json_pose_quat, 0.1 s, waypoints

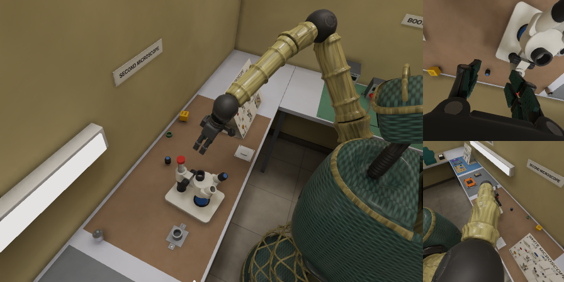R 623 78 264, 31 4 -95, -9 100 1, 60. Base. Camera 265 689 1020, 32 -61 -72, -84 -53 7
{"arm": {"position": [0.623, 0.078, 0.264], "rotation": [0.158, -0.045, 0.986, 0.011], "gripper": 0.060}, "base": [0.000, 0.000, 0.000]}

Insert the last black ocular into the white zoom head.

{"arm": {"position": [0.673, 0.072, 0.224], "rotation": [0.101, -0.055, 0.993, 0.006]}}
